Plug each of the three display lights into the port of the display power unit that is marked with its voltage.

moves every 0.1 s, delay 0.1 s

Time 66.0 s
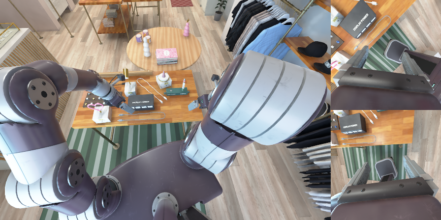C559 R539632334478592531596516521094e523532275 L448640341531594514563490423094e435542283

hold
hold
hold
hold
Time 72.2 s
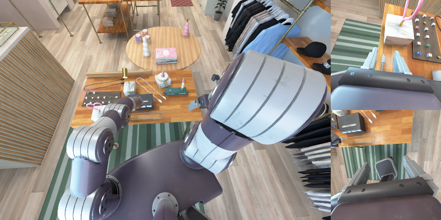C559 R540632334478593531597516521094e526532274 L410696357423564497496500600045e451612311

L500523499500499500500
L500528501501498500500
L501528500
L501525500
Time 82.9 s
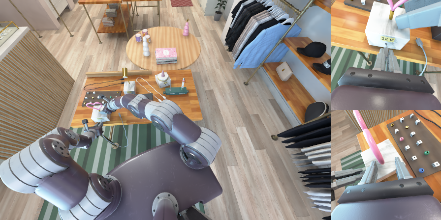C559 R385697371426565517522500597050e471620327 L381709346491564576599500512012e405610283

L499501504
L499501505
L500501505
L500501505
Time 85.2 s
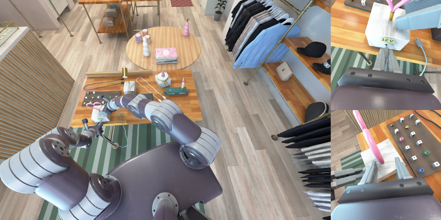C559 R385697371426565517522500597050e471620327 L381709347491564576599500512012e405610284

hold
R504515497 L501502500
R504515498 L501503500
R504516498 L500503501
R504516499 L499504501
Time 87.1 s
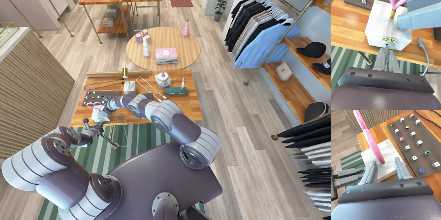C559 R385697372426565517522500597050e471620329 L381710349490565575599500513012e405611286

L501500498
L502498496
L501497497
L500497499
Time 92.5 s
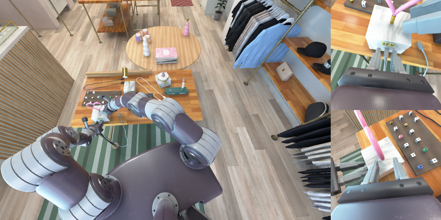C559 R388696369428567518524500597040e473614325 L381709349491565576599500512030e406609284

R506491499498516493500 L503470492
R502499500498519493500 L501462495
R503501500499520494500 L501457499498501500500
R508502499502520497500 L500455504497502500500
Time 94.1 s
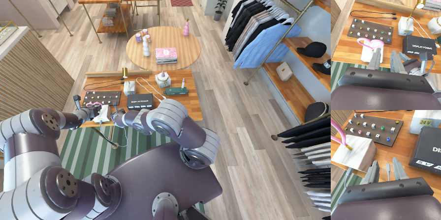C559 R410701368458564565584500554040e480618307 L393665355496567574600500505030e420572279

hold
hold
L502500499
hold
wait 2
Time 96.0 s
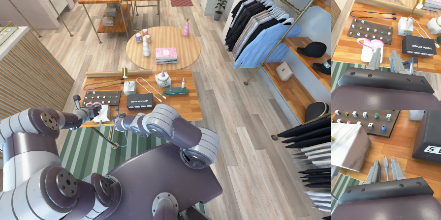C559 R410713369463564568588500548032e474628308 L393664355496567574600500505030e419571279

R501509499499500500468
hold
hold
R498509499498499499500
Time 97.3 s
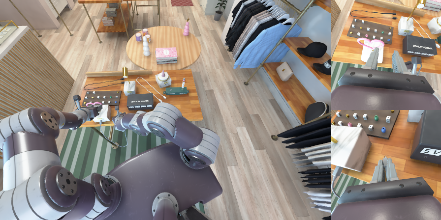C559 R413710367465565567589500546012e475622307 L394665355496567574600500505040e420571279

R544488491498515497500 L504500500
R550495493499517497500 L510502505500503499500
R552499497501517498500 L519503511499507499500
R552503501502515500500 L530507518499511499500
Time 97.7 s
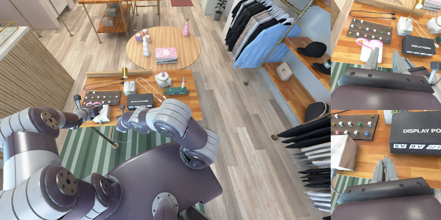C559 R429703365480567571596498529012e478611305 L395665356498567574600500503040e419571280

R550507503502513502500 L538511524499514499500
R544510504502509502500e512497503 L544515528500516500500
R537511505502506501500e507498506 L548517531501519500500
R527510505 L550517532502520500500
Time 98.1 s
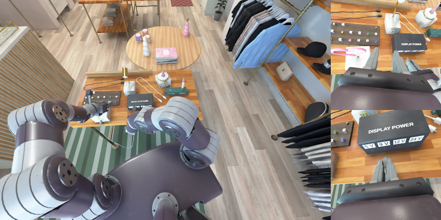C559 R448705365492565575599500511012e484609305 L409669365512568572599499485040e421575288

R519508504501502500500 L550516532502520501500
R510505502 L551515531502521501500
L551514531501521500500
L550515530501520500500
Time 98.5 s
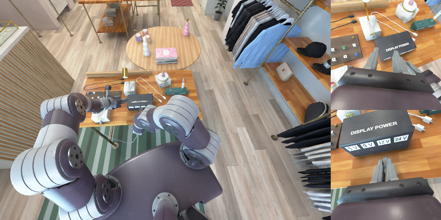C559 R457709367494564576600500508012e486611307 L429676379532567567590500457040e425584300

L548516528501518500500
L543517524501515500500
L536517519500512500500
L525516513500508500500
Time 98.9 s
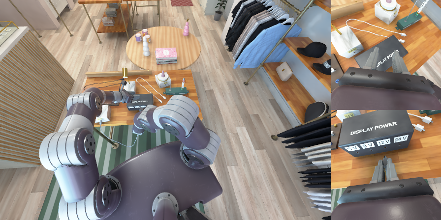C559 R457709367494564576600500508012e486611306 L448683391548567556576500435040e431595311

L516514508501504500500
L508508503
L503503500
hold
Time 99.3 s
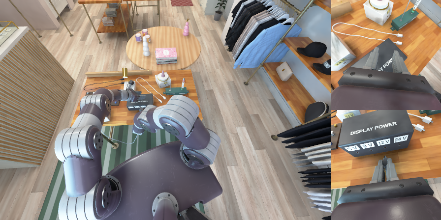C559 R457709367494564576600500508012e486611306 L456688395552567552571500429040e434603315

hold
hold
hold
L499501500
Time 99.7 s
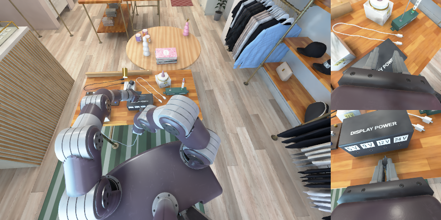C559 R457709367494564576600500508012e486611306 L456688395552567553571501429040e434603315

R500501499
hold
hold
R500501500
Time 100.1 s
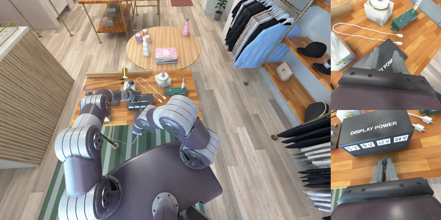C559 R457709367494564576600500508012e486611306 L456688396552567553571501429040e433603315

L500500499
hold
hold
hold
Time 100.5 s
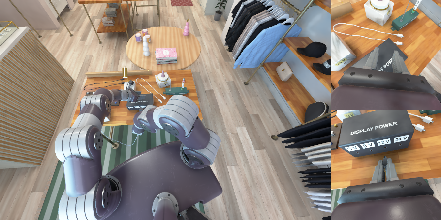C559 R456709367494564576600500508012e486611307 L456688396552567553571501429040e433603315

hold
hold
R501501501 L500508498500501499500
R501501504 L500516497
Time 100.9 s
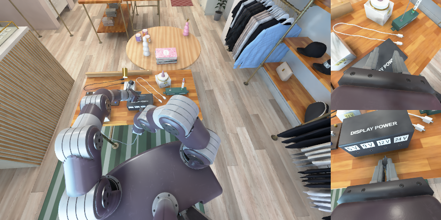C559 R456709367494564576600500508012e486611307 L456688396552567553571501429040e433603315

R501500506 L500518497
R501500508 L500516498
R502500508 L500513499
R502501508 L500510499
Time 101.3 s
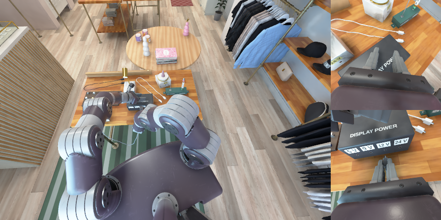C559 R457709369494564576600500508012e486611308 L456694395553567552570500429040e433609316

R500501507 L500509499
R500500507 L500508499
R500500507
R500501506
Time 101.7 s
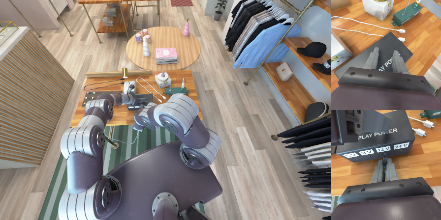C559 R457709373494564576600500508012e487612310 L455697395554566553570500429040e432612316

R499502505 L501507498499500501500
R499501504
R500501504500500501500
hold
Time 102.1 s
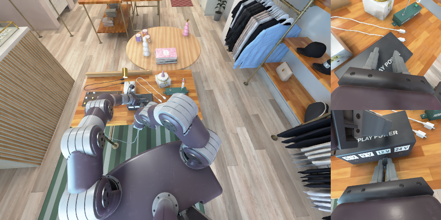C559 R457709375494565576600500508012e486612312 L455697396554566553570500429040e432612317

hold
R499501507 L501509498
R499500510 L501511497
R499500513 L501513497
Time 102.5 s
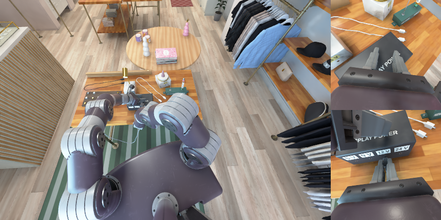C559 R457709376494565576600500508012e487612313 L455697396554566553570500429040e432612317

R499501514 L501515497
R499501516
R499501518
hold
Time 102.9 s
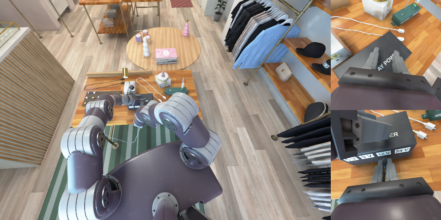C559 R457708378493566575600500509012e487612315 L455697396554565553570500429040e432613318

hold
hold
hold
hold
R499500508 L501513500
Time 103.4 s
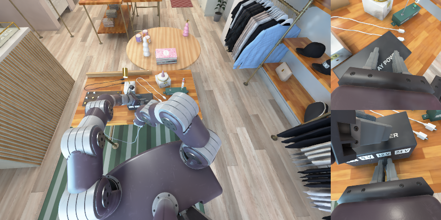C559 R457709379493566575600500509012e487612316 L455697396554565553570500429040e432613318

R500501504 L500511499
R500501501 L500509498
R501501499 L501508497
hold
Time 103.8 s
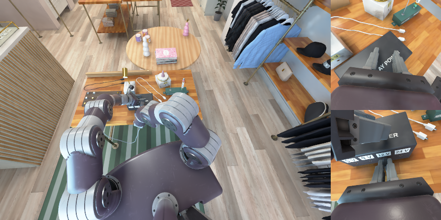C559 R457709377493565576600500508012e487612313 L455697395554565553570500429040e432612316

hold
hold
R501501499500500500518
hold
hold
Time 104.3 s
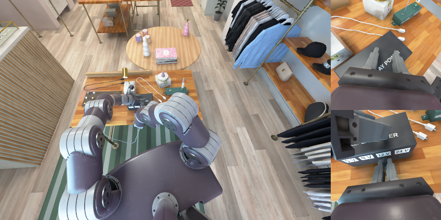C559 R457709377493564576600501508012e487612312 L455697395554566553570500429040e432611316

hold
L500507497
R500501500 L496501492
R500499499 L489495486498501502500
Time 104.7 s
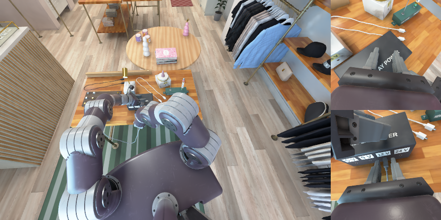C559 R457709377493564576600501508030e487612312 L455697394554566553570500429040e432611316

R500492497 L481489479498504502500
R500482495 L474486471498506503500
R499471496498501499500 L468491461497510505500
R496465502495502499500 L466499455496513507500
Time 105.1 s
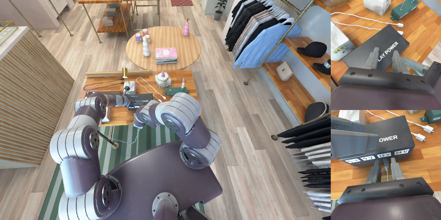C559 R457705375493565576600501508030e488609310 L447693386554568549567500426040e427603312

R492469517491502499500 L469506450495515508500
R488476532488501499500 L474508447494516508500
R487484543487500499500 L485507443494517509500
R489492546488499499500 L496505441494517509500
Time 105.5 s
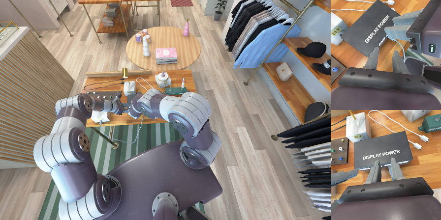C559 R454692382496573568600500506030e487595316 L435694366555576534551502414040e419596308

R491497548491498500500 L509501440495518508500
R492500548494498501500 L519497442495517506500
R494502543496499500500 L526493445496517505500
R495503537 L531491448497517505500
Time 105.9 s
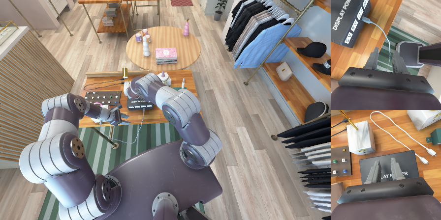C559 R449690402495582557600500508030e484594332 L437694343552584517530500405040e420586302

R496503527 L534489450499518504500e524474483
R497503519500500501500 L535488453499517502500e523477482
R498502510 L532489459499515501500
L528490466499513501500
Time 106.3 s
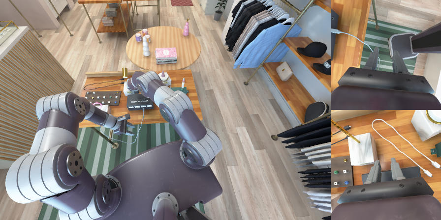C559 R447691414495583555600500508030e483599340 L450689323549587503507500400040e429576295

L522492475500510500500
L516493482500507500500
L509496489
hold
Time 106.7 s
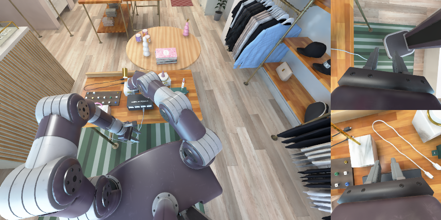C559 R447691416495583555600501508030e483601341 L459685312548588496492500400040e435571291

hold
hold
R502506499500500500510
R503512499
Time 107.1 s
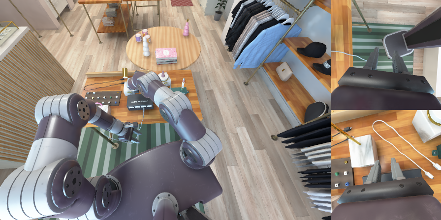C559 R447691416495583555600501508030e483601341 L459685311548588496491500400040e436571291

R503519499501500499500
R502522499
R502522495
R502515493
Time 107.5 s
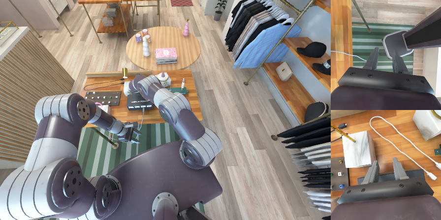C559 R448697416496583556600500508040e482607341 L459685311548587496491500400040e436571291

R503508489
R503502486
R504502483
R505503479
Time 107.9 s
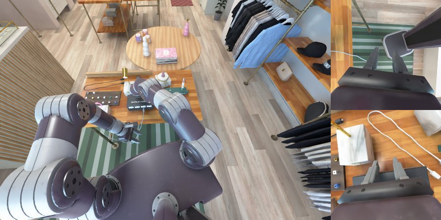C559 R448702413495582556600500508040e483608339 L460685311548587495491500400040e436571290

R505504477
R504504479
R504504480
R505504480
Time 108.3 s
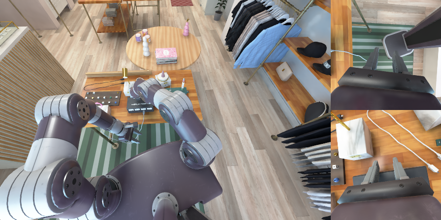C559 R449701407495582557600500508040e483605336 L460685311548587495491500400040e436571290

R505504482
R504504486
R503504490
hold
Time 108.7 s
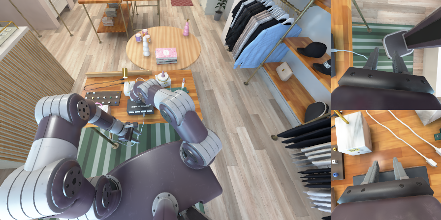C559 R450701402495582557600500508040e483604333 L460685311548587495491500400040e436571290

hold
hold
hold
hold
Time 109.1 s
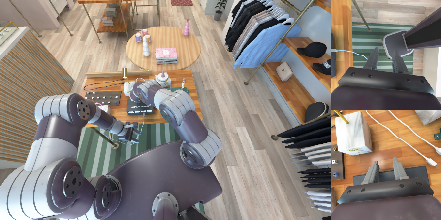C559 R450701402495582557600500508040e483604333 L460685311548587495491500400040e436571290

hold
hold
hold
hold
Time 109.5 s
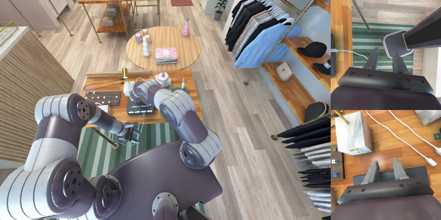C559 R450701402495582557600500508040e483604333 L460685311548587495491500400040e436571290

hold
hold
hold
hold
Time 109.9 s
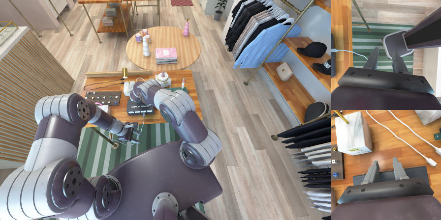C559 R450701402495582557600500508040e483604333 L460685311548587495491500400040e436571290

R501504499
R500503504
R501495505499499499500
R503483503499497500500
R510472498500493500500 L501501500
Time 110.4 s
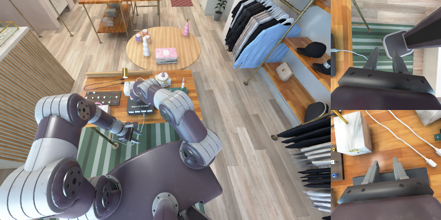C559 R450701404495583556600500509040e483603336 L459685311548587496491500400040e436571291

R517468494500489500500
R524471492499485500500
R528477491499483500500
R530483490499481500500
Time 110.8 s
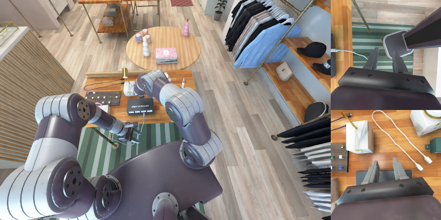C559 R456688402487583554597500523040e491590334 L460685311548587495491500400040e436571291

R530486489499481500505
R531488488499481500500
R532488486499481500500
R533487485500481500500
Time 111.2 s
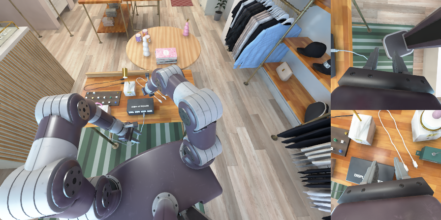C559 R468681398473583548587501549045e504582330 L459685311548587495491500400040e436571291

R534486485500481500500
R536486484500481500500
R537486483500481501500
R538486482501481501500
